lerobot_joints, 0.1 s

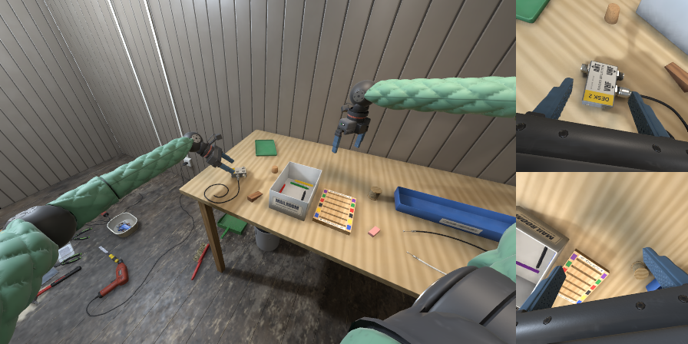R joints -14 105 10 108 102 -81 20, 627 -629 194, 0 0 -100, 0 -100 0, 110. L joints 73 15 -77 72 111 -63 121, 868 -191 57, -19 -72 -67, -97 25 0, 79. Torso joints 633. Camera 144 -39 567, 74 -30 -60, -37 -93 0
{"right_j1.pos": -13.5, "right_j2.pos": 105.1, "right_j3.pos": 9.6, "right_j4.pos": 108.4, "right_j5.pos": 102.4, "right_j6.pos": -81.0, "right_j7.pos": 20.5, "right_grip.pos": 100, "left_j1.pos": 72.7, "left_j2.pos": 15.2, "left_j3.pos": -76.8, "left_j4.pos": 72.2, "left_j5.pos": 110.8, "left_j6.pos": -63.2, "left_j7.pos": 121.3, "left_grip.pos": 72, "t1.pos": 633.3}

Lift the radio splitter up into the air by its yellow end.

{"right_j1.pos": -13.4, "right_j2.pos": 105.1, "right_j3.pos": 9.6, "right_j4.pos": 108.4, "right_j5.pos": 102.4, "right_j6.pos": -81.1, "right_j7.pos": 20.5, "right_grip.pos": 100, "left_j1.pos": 71.7, "left_j2.pos": 15.0, "left_j3.pos": -77.2, "left_j4.pos": 71.6, "left_j5.pos": 110.5, "left_j6.pos": -62.2, "left_j7.pos": 120.0, "left_grip.pos": 68, "t1.pos": 633.0}
